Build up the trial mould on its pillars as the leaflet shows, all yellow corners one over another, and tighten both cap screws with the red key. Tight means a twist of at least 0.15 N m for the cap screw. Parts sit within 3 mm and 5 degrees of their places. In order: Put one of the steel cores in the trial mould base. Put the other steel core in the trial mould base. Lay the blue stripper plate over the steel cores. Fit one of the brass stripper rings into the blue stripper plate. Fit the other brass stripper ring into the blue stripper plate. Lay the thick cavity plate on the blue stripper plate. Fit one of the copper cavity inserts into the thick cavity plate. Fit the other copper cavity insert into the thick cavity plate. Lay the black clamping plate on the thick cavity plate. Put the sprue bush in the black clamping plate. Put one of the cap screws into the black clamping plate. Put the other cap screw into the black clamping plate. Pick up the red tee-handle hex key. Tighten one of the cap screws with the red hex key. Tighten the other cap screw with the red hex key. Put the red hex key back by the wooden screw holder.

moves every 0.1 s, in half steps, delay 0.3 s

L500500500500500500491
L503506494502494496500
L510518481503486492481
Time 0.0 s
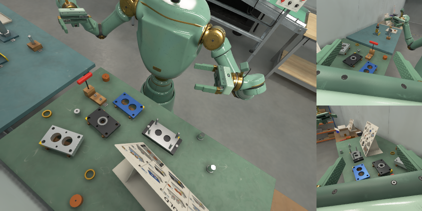C556 R430616418552507415416487448110e428670499 L549606354401506515516509598110e635655384

L517534466507476483500
R502498502 L524548452508464477484
L529558445510458473500
L533562441511456471490
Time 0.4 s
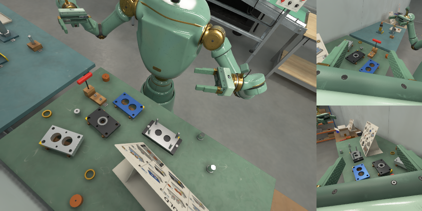C556 R430616418552507415416487448110e428670499 L550609351401510508509507599084e637654385

L535562441513454471500
L537564438513454471495
L537564440516454472500
L539564440518454472500
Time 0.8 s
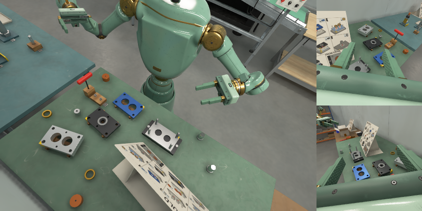C556 R430616418552507415416487448110e428670499 L556621339407530481480500598058e644650391

L539562442518454474500
L541564440520454474500e511454485
L541564442520454474500e506450477
L541564444522454476500
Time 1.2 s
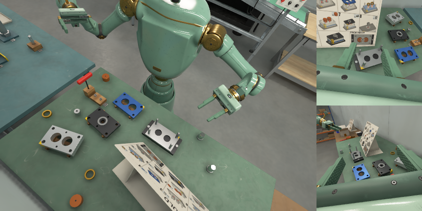C556 R430616418552507415416487448110e428670499 L563633328422548460453496588053e650644394

L541564446524454478500
L545562446524452478500
L547562448524452480500
L545562448527452484500
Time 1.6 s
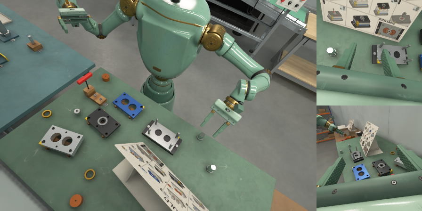C556 R430616418552507415416487448110e428670499 L572648314451569447423495564053e651634390

L542562450527454488500
L538562452529454489500
L534560457529456491500
L532556459529458491500e446504455
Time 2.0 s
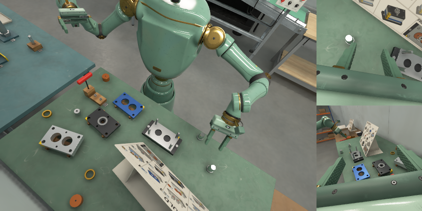C556 R430616418552507415416487448110e428670499 L582662303479584449406497534053e646632381

L525550470521468492500e461492465
L515542485512482495500e480492482
L504530496504492498500e493498495
L500512500
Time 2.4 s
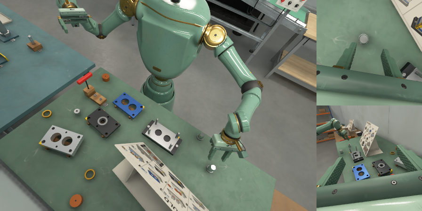C556 R430616418552507415416487448110e428670499 L589674294498594465400499504053e634636372

hold
hold
L502502500
L504516498e502500502
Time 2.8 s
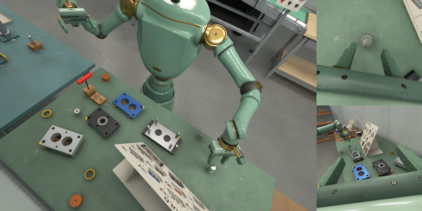C556 R430616418552507415416487448110e428670499 L590679292501595468400500498053e631635369

L505532493
L505548489
L505558489500500502500
L503550492
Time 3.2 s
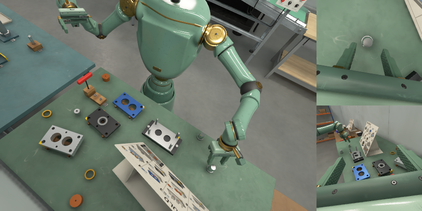C556 R430616418552507415416487448110e428670499 L591682292501595467400500498053e632635369

L501538492
L499526494
L500518496
hold
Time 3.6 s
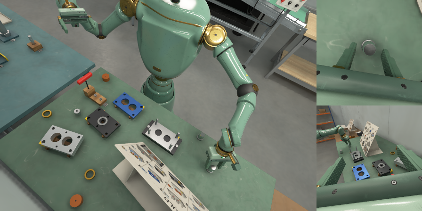C556 R430616418552507415416487448110e428670499 L591692290500595468400500498053e630640369

hold
hold
hold
L500500500500500500460
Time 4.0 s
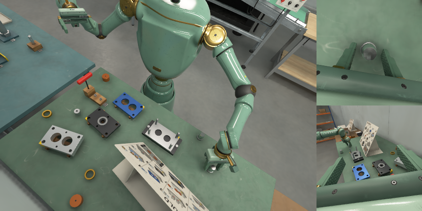C556 R430616418552507415416487448110e428670499 L591696289500595468400500498053e628642369

L500500500500500500460
L500498502500500500464
L500498502
L500496500
L500478500
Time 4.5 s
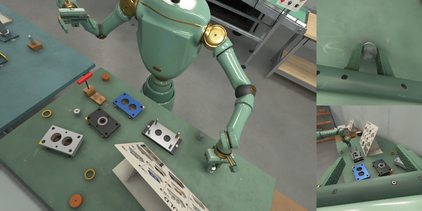C556 R430616418552507415416487448110e428670499 L591696289500595468400500498029e628642369

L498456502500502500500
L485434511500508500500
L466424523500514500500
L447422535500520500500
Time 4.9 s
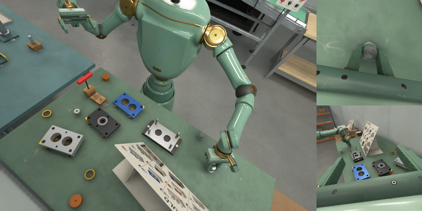C556 R430616418552507415416487448110e428670499 L591693289500595468400500498029e628641369

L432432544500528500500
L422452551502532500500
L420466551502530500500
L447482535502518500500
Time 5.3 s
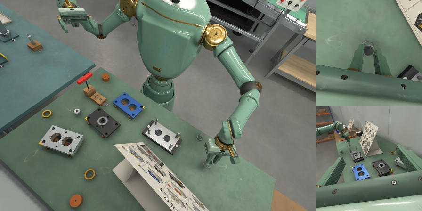C556 R430616418552507415416487448110e428670499 L583678294497594467400500509003e631635368

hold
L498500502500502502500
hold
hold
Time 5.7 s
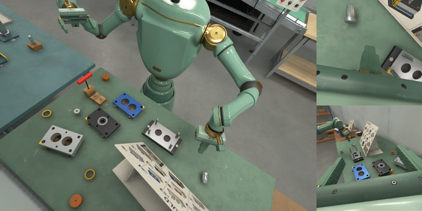C556 R430616418552507415416487448110e428670499 L570672302492595469403500526000e629633367

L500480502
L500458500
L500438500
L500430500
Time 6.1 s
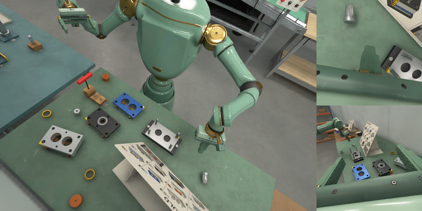C556 R430616418552507415416487448110e428670499 L570672302491594468404500526000e629633367

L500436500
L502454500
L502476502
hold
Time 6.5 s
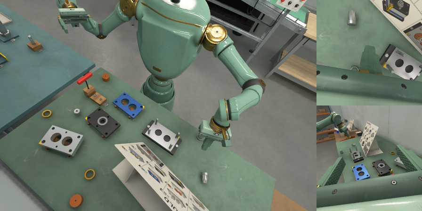C556 R430616418552507415416487448110e428670499 L570659302491594468404499526000e629628365

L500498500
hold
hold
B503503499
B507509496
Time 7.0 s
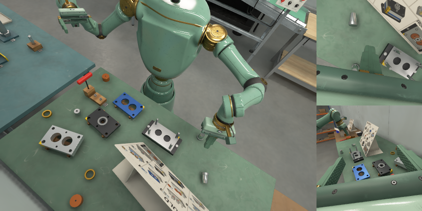C556 R430616418552507415416487448110e428670499 L571655302491595469404500526000e628625364

B512516493
B517522491
B521528489
B524532487
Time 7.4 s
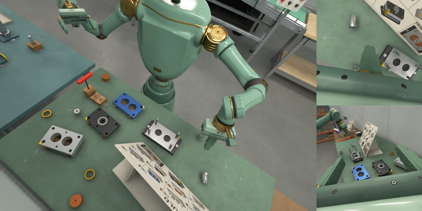C556 R430616417551507414415487448110e429670498 L570654301491594468404500527000e629625362

B527535485
B528536485
B529537485
B528537485
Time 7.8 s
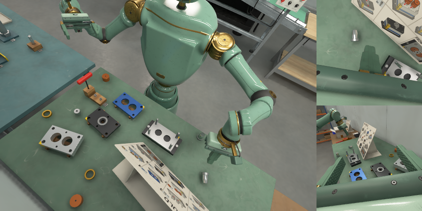C556 R435616406548507413414487451110e436670489 L571655285490594469405500530000e631625347

B526535486
B524531487
B520526489
B516520491
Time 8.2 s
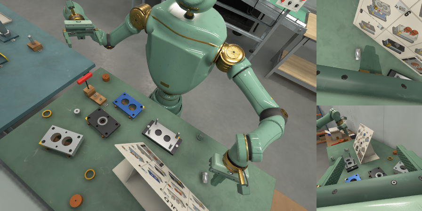C556 R440616394545507411412487455110e445670476 L571655268489595470406500534000e634625325

B511515494
B506508497
hold
hold
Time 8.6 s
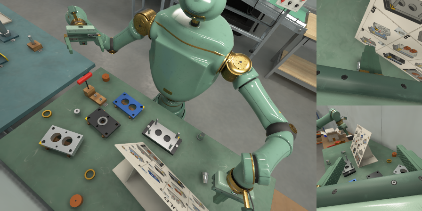C556 R444616384541507409410487458110e451670466 L570655253487595470407499537000e635625309

hold
hold
L502502500502500500511
L503506506506498497500
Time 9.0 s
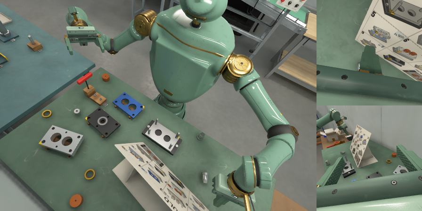C556 R444616383541507409410487458110e452670465 L570655252487595470407500538000e635625306

L505512514512496495527
L512522519521494492500
L516530523527492490514
L516534527531490489500
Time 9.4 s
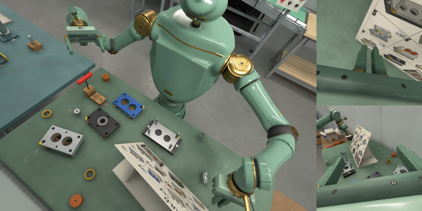C556 R444616383541507409410487458110e452670465 L570655252488595472407499537011e635625306

L514534527533490489505
L515534529533490491500
L515532529533490491500e485490493
L517532529533490491500e485488493
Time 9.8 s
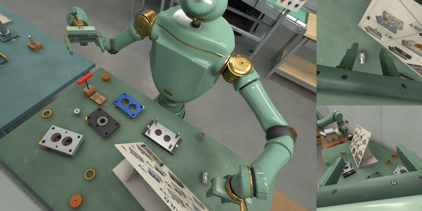C556 R444616383541507409410487458110e452670465 L574662258497600492405499531051e632625305

L516530527533490491500
L514530527533490491500
L514530527532490493500
L513530529534490493500
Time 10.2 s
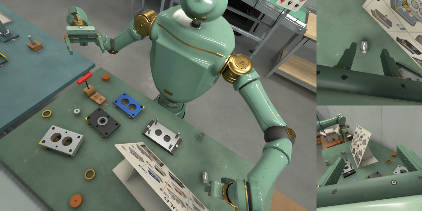C556 R444616383541507409410487458110e452670465 L577669263503599516403499524051e629623304

L513530529534490493500e477500494
L512528527532490495500
L512528523528490495500
L509532515520494496500
